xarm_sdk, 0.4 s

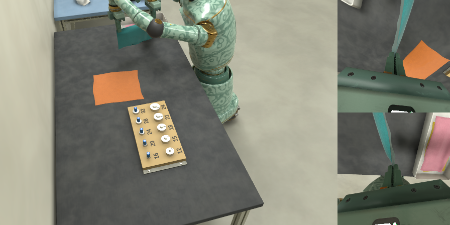R 410 24 197, -1 1 -100, 35 -94 -1, 2. L 617 102 197, -1 0 -100, -34 94 0, 3. Base. Camera 609 1620 1078, -12 -68 -72, -98 18 0
right.set_servo_cartesian([410.2, 24.2, 197.0, -179.3, 0.3, 20.4])
right.set_gripper_position(18)
left.set_servo_cartesian([616.6, 101.9, 196.7, 179.9, -0.4, -159.9])
left.set_gripper_position(21)
base.move(0.0, 0.0, 0.0)

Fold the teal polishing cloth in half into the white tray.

right.set_servo_cartesian([409.3, 21.9, 197.4, -179.2, 0.2, 20.4])
right.set_gripper_position(0)
left.set_servo_cartesian([615.7, 99.5, 197.4, 179.8, -0.3, -160.0])
left.set_gripper_position(35)
base.move(-36.7, -29.5, -8.5)
